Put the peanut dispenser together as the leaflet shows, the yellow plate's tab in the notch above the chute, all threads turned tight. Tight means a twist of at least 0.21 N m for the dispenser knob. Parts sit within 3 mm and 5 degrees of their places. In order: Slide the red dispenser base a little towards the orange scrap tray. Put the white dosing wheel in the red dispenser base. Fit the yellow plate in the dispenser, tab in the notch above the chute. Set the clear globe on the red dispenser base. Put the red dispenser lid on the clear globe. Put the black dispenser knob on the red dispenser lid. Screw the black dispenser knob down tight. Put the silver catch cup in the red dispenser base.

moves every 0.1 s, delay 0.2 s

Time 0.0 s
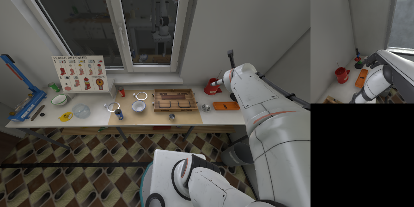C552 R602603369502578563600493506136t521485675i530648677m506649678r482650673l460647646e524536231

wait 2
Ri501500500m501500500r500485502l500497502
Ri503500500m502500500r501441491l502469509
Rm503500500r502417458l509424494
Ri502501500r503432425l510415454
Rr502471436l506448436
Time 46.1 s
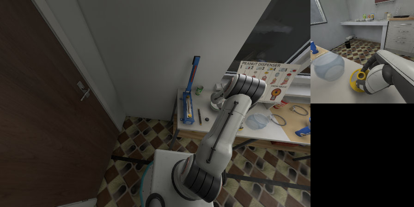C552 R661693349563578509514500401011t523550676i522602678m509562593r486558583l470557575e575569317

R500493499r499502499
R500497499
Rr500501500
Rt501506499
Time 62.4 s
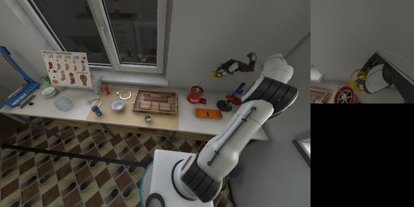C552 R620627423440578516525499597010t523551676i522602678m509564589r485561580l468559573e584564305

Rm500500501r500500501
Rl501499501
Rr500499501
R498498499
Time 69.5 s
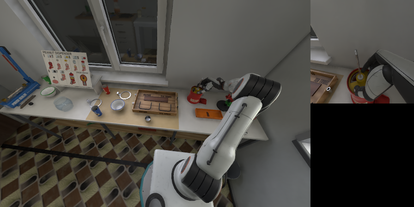C552 R593668421438578510516500599033t522529676i521605678m509562606r486557594l470556585e579566312

R502496499m500500495r500500496l501500496
R504491499t499507499i500495499m500500495r500500496l501501496
R508484498t499497501i499502501m499500504r500500503l500500502
R512479497r500500503l500500503
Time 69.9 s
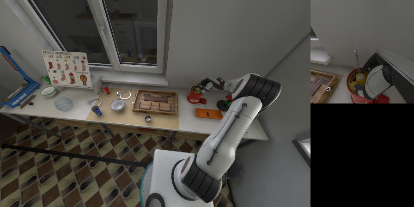C552 R594668421438578510516500599026t522533676i522601677m509562602r486557591l470556582e579566311

R515474497m500500503
R516471496t500496500i500502500m500501501r500500501l501500501
R515469491t500492500i500507500
R514471484t500487500i500512500
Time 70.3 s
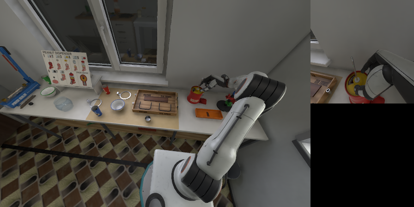C552 R599660421438578510516500599030t521531677i521603678m509561605r486557593l470556584e580564309

R513478473500500501500t500484500i500516500
R511484463500500503500t500483500i500517500
R508489457500499503500t500482500i500517500
R506492453500499503500t500482500i500516500
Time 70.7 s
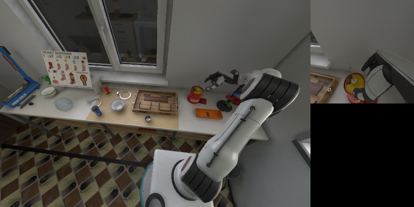C552 R605648414438578510516500599050t521518677i521616678m509562605r486557593l470556584e580559303

R502497451500498504500t500483500i500512501
R498500451500498504500t500484498i500513498
R494504454500498504500i500510498
R491506459500498504500
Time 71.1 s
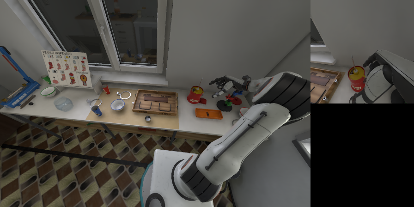C552 R608645395435575511516499599085t521494677i521638678m509562605r486557593l470556584e579552293

R490507469499498504500
R492505480
R495503490
R498500496500499501500
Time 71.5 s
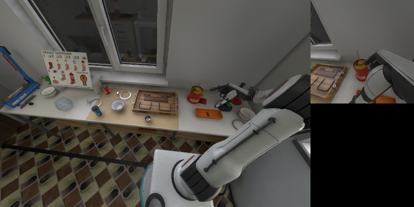C552 R605647379431572511515499599099t521484675i521648676m509562605r486557593l470556584e578548286

hold
R499500500
hold
hold
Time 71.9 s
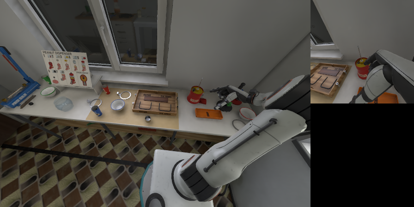C552 R604648375430570510514500599100t521484675i521648676m509562605r486557593l470556584e578548285

hold
R499500499
hold
hold
hold
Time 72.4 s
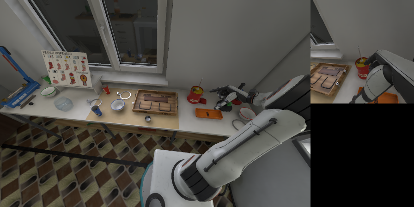C552 R604648375430570510514500599100t521484675i521648676m509562605r486557593l470556584e578548286

Ri501500500m500500501
Ri503500500m499501516r499500504l500499502
Ri505501500m498515545r499503538l501496520
Ri507501500m497556565r495538572l499513553
Rm498575552r495573570l491558565
Rm499559522r495585535l488587538
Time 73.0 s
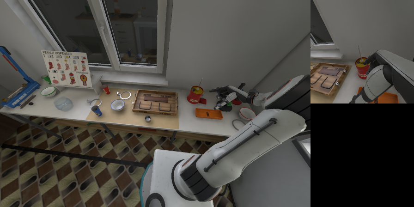C552 R604648375430570510514500599100t521484675i524648676m508564628r486555606l471553591e578548286

Rm500529502r501553506l490572505
Rm500516499r502524497l499532493
Rl502510495
Rl501505497
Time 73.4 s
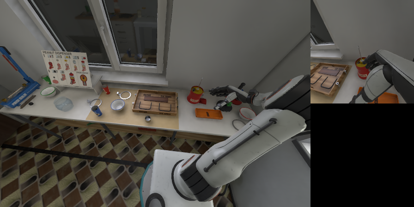C552 R604648375430570510514500599136t521484675i530649676m505639678r480643674l459635652e578548286

hold
B500503500
B500507500
B500512500
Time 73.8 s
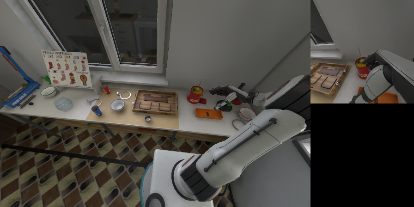C552 R604648375430570510514500599136t521484675i530649676m505649678r482650673l460647646e578548286

B500517500
B500522500
B500527500
B500532500
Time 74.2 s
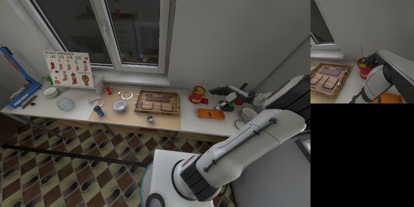C552 R603648375430570510514500599136t521484675i530649676m505649678r482650673l460647646e579548285

B500536500
B499540500
B499545500
B500548499
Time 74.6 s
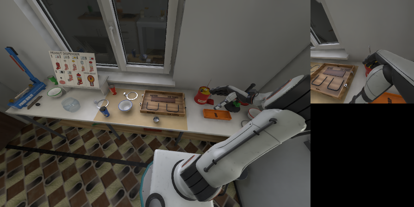C552 R603648375430570510514500599136t521484675i530649676m505649678r482650673l460647646e580548285

B500552499
B500555500
B499559500
B500563500
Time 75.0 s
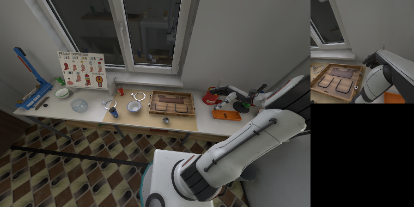C552 R604648375430570510514500599136t521484675i530649676m505649678r482650673l460647646e578548285

B500565500
B500567500
B499568500
B499571500
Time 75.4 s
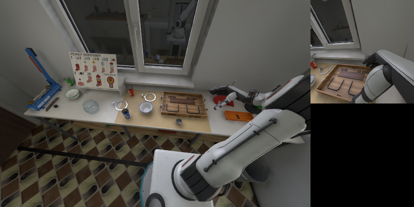C552 R604648375430570510514500599136t521484675i530649676m505649678r482650673l460647646e582548285

B500573499
B500573499
B500573500
B499575500
